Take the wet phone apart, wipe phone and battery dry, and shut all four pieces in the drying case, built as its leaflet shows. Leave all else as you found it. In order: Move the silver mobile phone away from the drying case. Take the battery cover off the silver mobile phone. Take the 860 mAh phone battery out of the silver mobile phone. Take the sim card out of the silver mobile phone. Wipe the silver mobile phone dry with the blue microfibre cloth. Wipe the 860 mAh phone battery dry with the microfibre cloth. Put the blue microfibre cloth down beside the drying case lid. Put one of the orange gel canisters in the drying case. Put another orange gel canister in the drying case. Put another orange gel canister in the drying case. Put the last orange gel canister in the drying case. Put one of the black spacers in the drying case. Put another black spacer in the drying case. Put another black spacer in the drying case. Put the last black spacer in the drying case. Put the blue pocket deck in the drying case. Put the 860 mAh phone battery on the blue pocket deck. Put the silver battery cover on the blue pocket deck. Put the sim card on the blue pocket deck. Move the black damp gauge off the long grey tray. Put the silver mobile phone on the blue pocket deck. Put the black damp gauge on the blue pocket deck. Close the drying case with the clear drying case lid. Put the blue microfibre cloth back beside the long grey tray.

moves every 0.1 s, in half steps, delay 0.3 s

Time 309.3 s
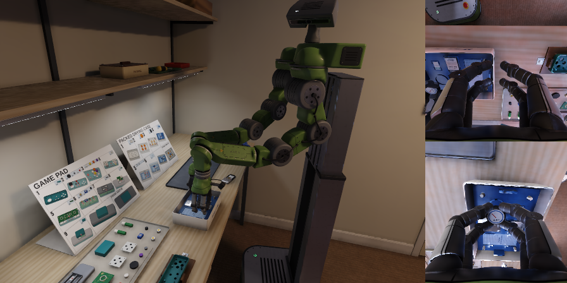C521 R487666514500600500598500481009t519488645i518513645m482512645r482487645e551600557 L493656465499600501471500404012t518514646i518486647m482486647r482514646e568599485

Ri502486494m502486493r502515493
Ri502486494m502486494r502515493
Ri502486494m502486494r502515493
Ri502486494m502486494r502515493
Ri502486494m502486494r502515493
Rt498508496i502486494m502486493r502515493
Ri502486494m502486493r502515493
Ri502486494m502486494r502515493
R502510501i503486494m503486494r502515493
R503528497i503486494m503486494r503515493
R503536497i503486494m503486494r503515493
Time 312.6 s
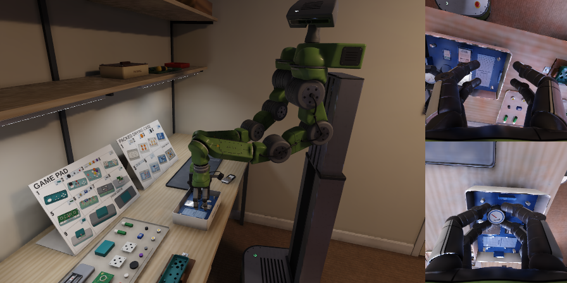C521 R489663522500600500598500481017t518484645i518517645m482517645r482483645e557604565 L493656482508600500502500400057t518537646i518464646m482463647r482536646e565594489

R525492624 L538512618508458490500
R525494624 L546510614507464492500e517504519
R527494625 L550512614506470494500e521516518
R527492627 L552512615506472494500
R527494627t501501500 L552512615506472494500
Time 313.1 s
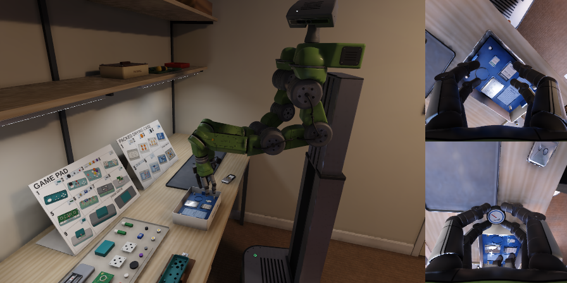C521 R495660554500600499598500481016t518484645i518516645m482517645r482483645e570609580 L500659514517598508546499411057t518537646i518464646m482463647r482536646e565591495

R527494627 L551512612506472494500
R525492626 L551512612508472495500
R525492626 L553512613508472495500
R527494625 L553512613508472495500
R527494625 L553512613508472495500
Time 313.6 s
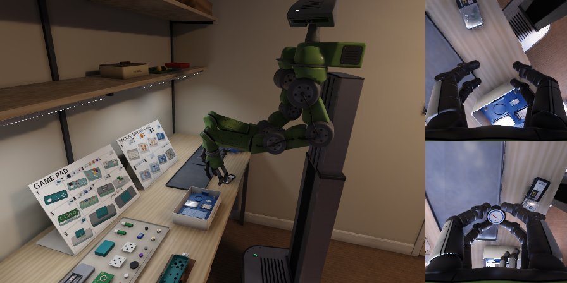C521 R502658587500600499598500481016t519484645i518516645m482517645r482483645e578609589 L513663544519597517567499426057t518537646i518464646m482463647r482536646e570593499

R526494618 L545516599508474496500
R521492607 L535526574507480498500
R518494585 L522530546507488498500
R513496558 L510528519
R507496532 L502518505
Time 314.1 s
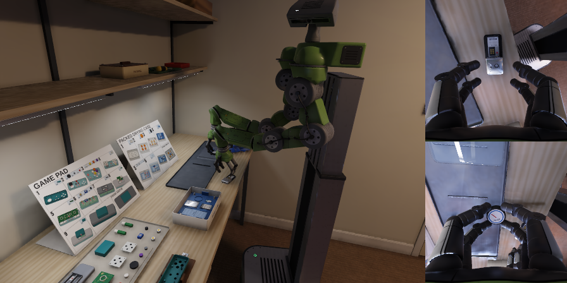C521 R508657619500600499598500481016t519485645i518516645m482517645r482483645e579608595 L526667572518595526583499445057t518537646i518464646m482463647r482536646e571594505

R504496512 L501508498
hold
R503498499
hold
hold
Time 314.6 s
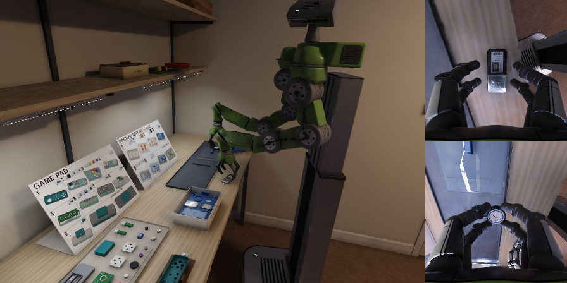C521 R510656630500600500598500481016t519485645i518516645m482517645r482483645e579607597 L527672576518594528585499447057t518537646i518464646m482463647r482536646e570596506

hold
R500498494 L499500496
hold
hold
hold
L503498499
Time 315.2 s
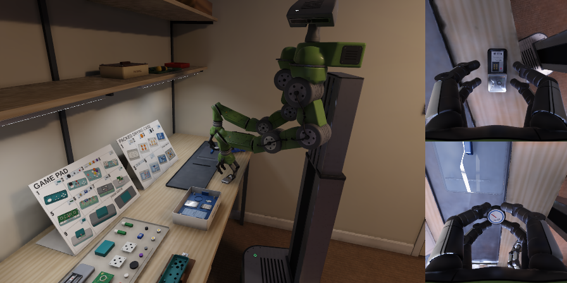C521 R510656630500600500598500481016t519485645i518516645m482517645r482483645e579607597 L527672576518594529585500447057t518537646i518464646m482463647r482536646e570596506

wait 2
L504516495500498500500
L505530493
L505532493502498501500
L503524497
L503518497
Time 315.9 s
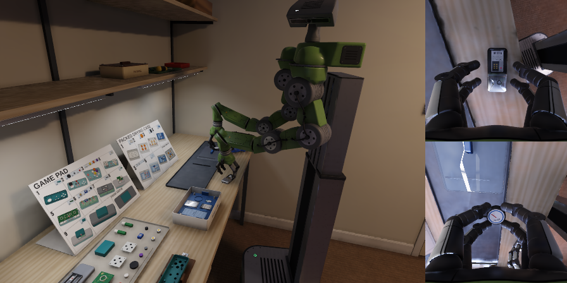C521 R510656630500600500598500481016t519485645i518516645m482517645r482483645e579607597 L528674575518594529585499448057t518537646i518464646m482463647r482536646e570597506

L503508499
L503504499
hold
hold
hold
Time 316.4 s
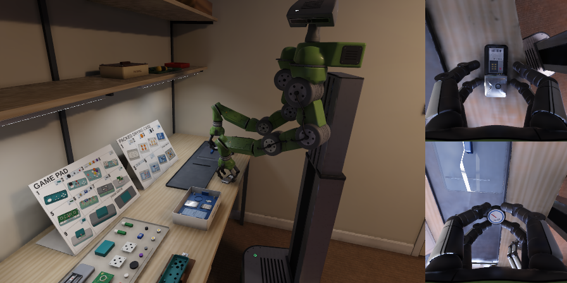C521 R510656630500600500598500481016t519485645i518516645m482517645r482483645e579607597 L528679575517594529586500448057t518537646i518464646m482463647r482536646e570598505

L501498498t500495500i500506500m500506500r500495500
L501496498t500489500i500511500m500511500r500489500
Lt500488500i500512500m500512500r500488500
L503500499t500489500i500511500m500511500r500489500
Lt500498499i500505499m500506498r500495499
Lt500495497i500510496m500514495r500487496
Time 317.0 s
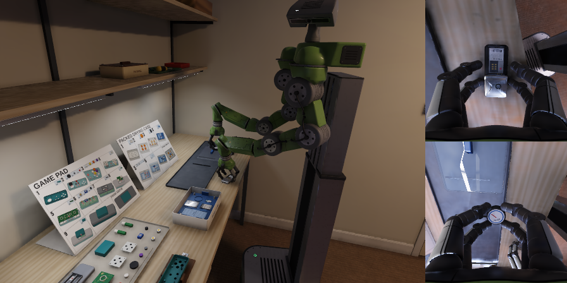C521 R510656630500600500598500481016t519485645i518516645m482517645r482483645e579607597 L528679575517594529586500449040t518528647i518472647m482471647r482529647e570598505

Lt500491496i500516493m500522492r500479493
Lt500489496i500516494m500523492r500477492
Lt500493498r500478493
Li500503499
hold
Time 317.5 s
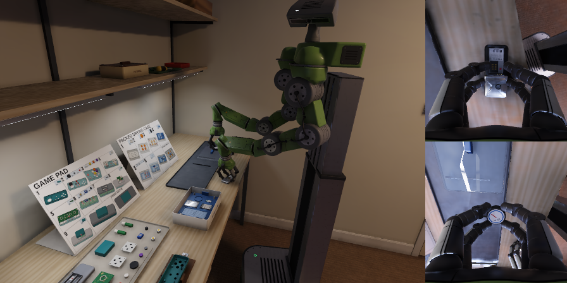C521 R510656630500600500598500481016t519485645i518516645m482517645r482483645e579607597 L528679575517594529586500448010t518516643i518490641m482472646r482527646e570598506

Li500499501
L501496496t500501500
L498472493
L495446485500502500500
L481436463500514500500
L469444438500528500500
L455460414503538499500
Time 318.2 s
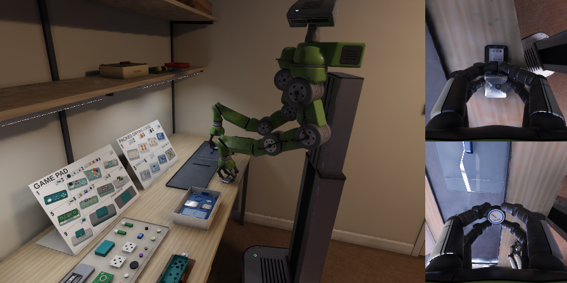C521 R510656630500600500598500481016t519485645i518516645m482517645r482483645e579607597 L527676574518594529586500449005t518514642i518492641m482472646r482527646e571597504

L447472398501544498500
L444480389501548498500
L443480388501548498500
L444480389501548498500
L446480391499548497500e448492492
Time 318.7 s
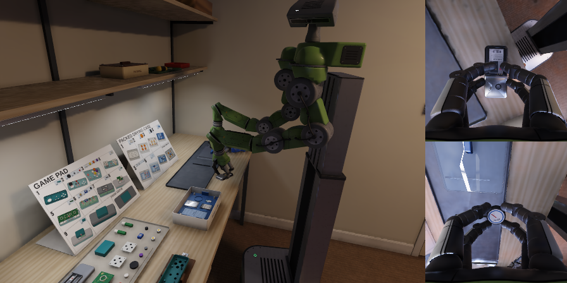C521 R510656630500600500598500481016t519485645i518516645m482517645r482483645e579607597 L518665555526593524567501426006t518514642i518493641m482473646r482527646e566593501

L444480390499546497500e444492490
L444478390499546497500e443488488
Re497498501 L444478390499548497500e442488485
L444480389498548499500
L444478389498546499500
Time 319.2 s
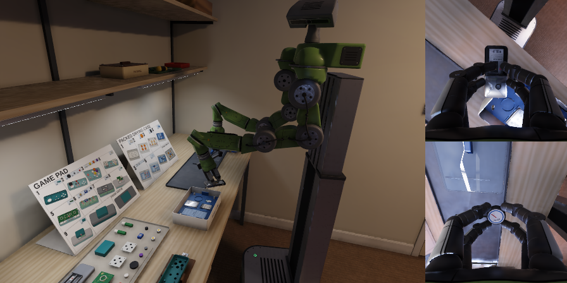C521 R510656630500600500598500481016t519485645i518516645m482517645r482483645e579608597 L503660526536592513531501405006t518514642i518493641m482473646r482527646e553590498

L448480392498546499500
Re497498501 L451488400498548499500e449492482
L457500412498546499500
Re497498501 L471522439498528499500e466506488
L483538464
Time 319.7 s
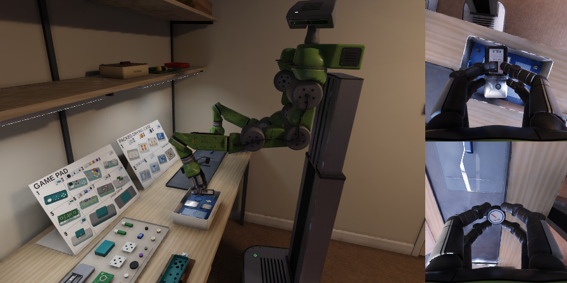C521 R510656630500600500598500481016t519485645i518516645m482517645r482483645e579607597 L489655497540592497490501401006t518514642i518493641m482473646r482527646e539588493

L493538483
L498526493499502504500
hold
L502502501
hold
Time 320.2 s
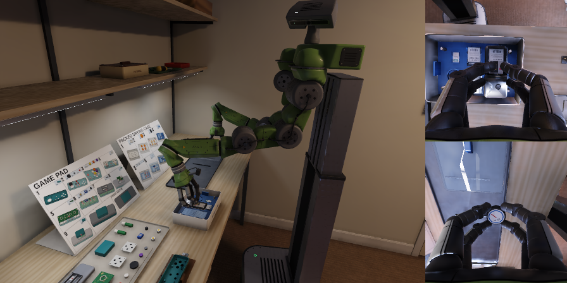C521 R510656630500600500598500481016t519485645i518516645m482517645r482483645e579607597 L483662485540591490474501404006t518514642i518493641m482473646r482527646e534591490

hold
hold
hold
hold
hold
hold
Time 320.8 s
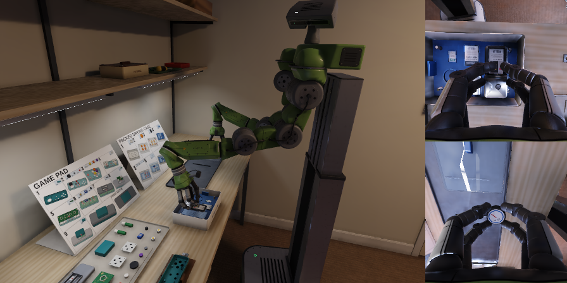C521 R510656630500600500598500481016t519485645i518516645m482517645r482483645e579607597 L483663485539592489473500404006t518514642i518493641m482473646r482527646e535591491

L504498501
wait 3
L504518501
L503536503498502499500
L503536503
L501524503500502500500
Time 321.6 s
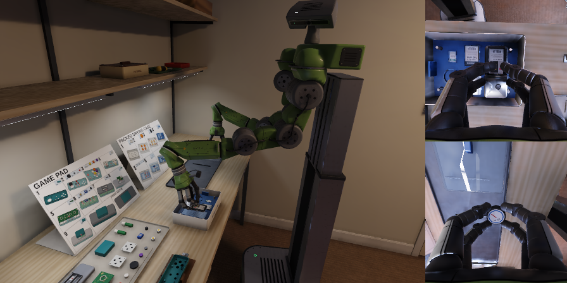C521 R510656630500600500598500481016t519485645i518516645m482517645r482483645e579607597 L483665486539592490473500404006t518514642i518493641m482473646r482527646e535592491

L504516501
hold
L503500499
hold
hold
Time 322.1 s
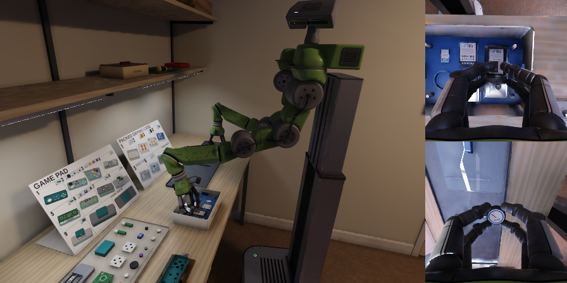C521 R510656630500600500598500481016t519485645i518516645m482517645r482483645e579607597 L483671486540591488472500404006t518514642i518493641m482473646r482527646e533595491

hold
hold
hold
L503502499
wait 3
Lt500504502i500494502m500516496r500485496
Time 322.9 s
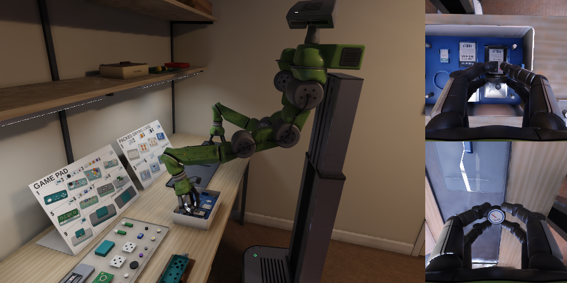C521 R510656630500600500598500481016t519485645i518516645m482517645r482483645e579607597 L483671486539591488472500404006t518514642i518493641m482472646r482527646e534595491

L502500501t500513504i500483505m500504499r500497499
Lt500518504i500476505m500496500r500505500
Li500480504m500495501r500506501
L503500499t500508501m500495500r500506501
Lr500503501
Lm500496500r500501500
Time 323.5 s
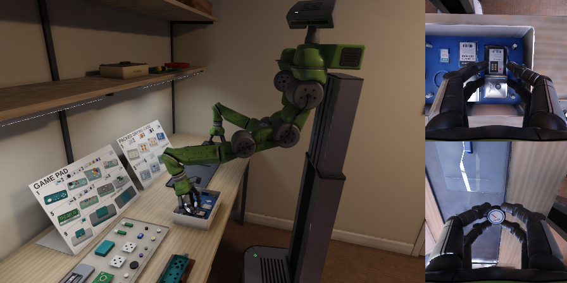C521 R510656630500600500598500481016t519485645i518516645m482517645r482483645e579607597 L483672486539591488472500404042t518530646i518472646m482470646r482531646e533595491

hold
Lm500496501
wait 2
L502472501
L502448501
L503446499m500499500
L504464499m500502500
